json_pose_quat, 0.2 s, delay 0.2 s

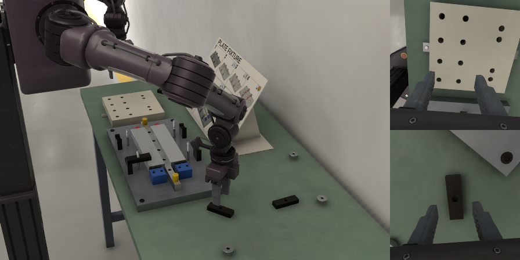R 436 -266 59, 0 0 -100, 75 66 -1, 46. L 301 411 167, 0 0 -100, 100 0 0, 53. Base. Camera -27 -1352 963, 29 81 -50, 94 -33 0
{"right": {"position": [0.436, -0.266, 0.059], "rotation": [0.001, -0.414, -0.910, 0.002], "gripper": 0.046}, "left": {"position": [0.301, 0.411, 0.167], "rotation": [0.000, 0.708, 0.707, 0.002], "gripper": 0.053}, "base": [0.000, 0.000, 0.000]}

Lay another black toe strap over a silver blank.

{"right": {"position": [0.435, -0.265, 0.051], "rotation": [0.001, -0.417, -0.909, 0.003]}}
